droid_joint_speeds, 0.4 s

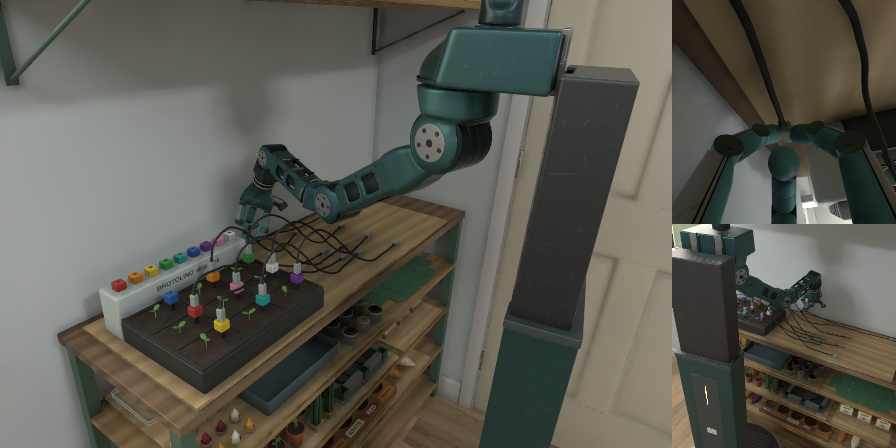R joints 23 49 58 6 -80 -142, 641 -145 909, 8 49 -87, -61 71 35, 15, tips 0 -11 154, 13 8 150, 18 -11 99. Torso joints 658. Base. Camera -101 779 1476, 41 -82 -41, -89 -46 3

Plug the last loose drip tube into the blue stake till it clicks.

[-0.47, 0.10, 0.68, -0.73, -0.85, -0.36, 0.99, 0.000, 0.000, 0.000, 0.000, 0.000, 0.000, 0.000, 0.000, 0.000, 0.000, 0.000, 0.000, 0.000]
